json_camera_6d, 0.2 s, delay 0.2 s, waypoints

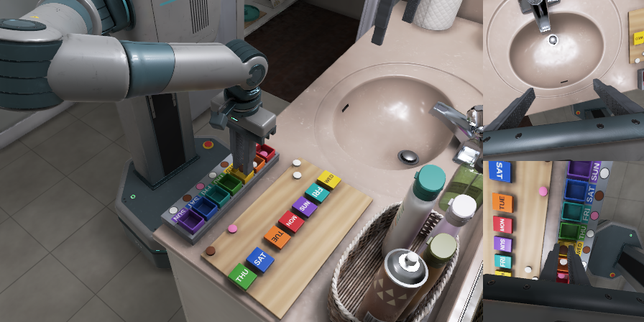R 3 9 879, 1 68 74, -78 -46 43, 18. L 357 -313 934, 0 67 74, -70 53 -48, 128. Camera 726, 0 -67 -74
{"right": {"position": [0.003, 0.009, 0.879], "rotation": [-0.626, 0.577, -0.525, -0.780, -0.456, 0.428], "gripper": 0.018}, "left": {"position": [0.357, -0.313, 0.934], "rotation": [0.714, 0.517, -0.471, -0.700, 0.531, -0.477], "gripper": 0.128}}

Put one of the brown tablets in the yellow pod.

{"right": {"position": [0.002, 0.013, 0.894], "rotation": [-0.621, 0.582, -0.525, -0.784, -0.459, 0.418], "gripper": 0.015}, "left": {"position": [0.356, -0.313, 0.934], "rotation": [0.714, 0.517, -0.472, -0.700, 0.532, -0.477], "gripper": 0.128}}
